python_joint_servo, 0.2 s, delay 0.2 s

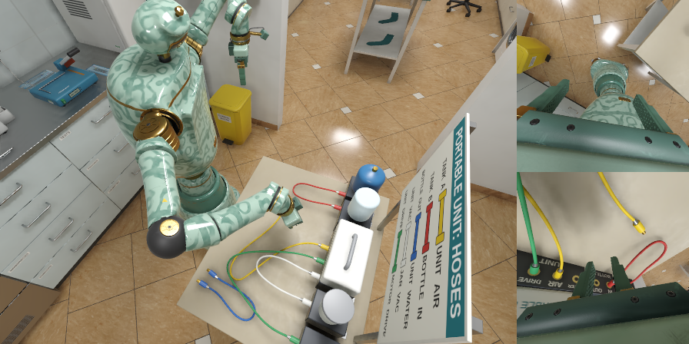R joints 102 76 -113 114 90 -57 37, 477 -359 99, 39 16 -91, -35 94 1, 28. L joints 144 40 -103 131 161 -99 114, 290 138 336, 0 0 -100, 0 -100 0, 110. Torso joints 348. Base. Camera 380 -741 898, -4 58 -81, 100 1 -4
right.servo_j([1.774, 1.329, -1.974, 1.982, 1.577, -1.003, 0.649])
right.gripper.move(0.028)
left.servo_j([2.518, 0.704, -1.792, 2.286, 2.802, -1.734, 1.996])
left.gripper.move(0.110)
torso.move(0.348)
base.move(0.000, 0.000, 0.000)

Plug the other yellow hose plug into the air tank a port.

right.servo_j([1.721, 1.335, -1.946, 2.046, 1.766, -0.969, 0.096])
